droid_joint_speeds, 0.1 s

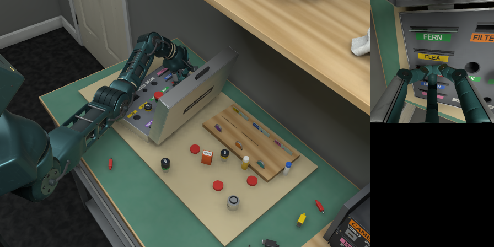R joints -34 70 37 -34 -67 -127, 694 330 928, 23 8 -97, -95 25 -20, 0, tips 0 -7 152, 6 4 152, -8 5 152. Torso joints 547. Base. Camera 92 -593 1900, 38 55 -75, 83 -55 1

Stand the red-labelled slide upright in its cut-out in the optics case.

[0.00, 0.00, 0.00, 0.00, 0.00, 0.00, 1.00, 0.000, 0.000, 0.000, 0.000, 0.000, 0.000, 0.000, 0.000, 0.000, 0.000, 0.000, 0.000, 0.00]
